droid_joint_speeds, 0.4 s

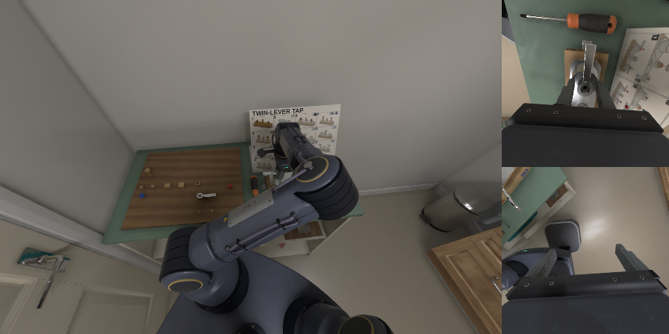R joints 28 -6 23 82 -18 101 -9, 331 -351 1286, 0 0 -100, 0 -100 0, 110. L joints -55 72 -77 91 54 67 95, 505 117 967, 0 0 -100, 85 53 0, 38. Torso joints 576. Base. Head 25 52. Camera 41 31 1583, 56 27 -78, 43 -90 0

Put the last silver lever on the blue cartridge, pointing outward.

[0.00, 0.00, 0.00, 0.00, 0.00, 0.00, 0.00, 0.00, -0.05, -0.08, -0.06, -0.01, -0.08, 0.08, 0.03, 0.65, 0.000, 0.000, 0.000, 0.000, 0.00, 0.00]
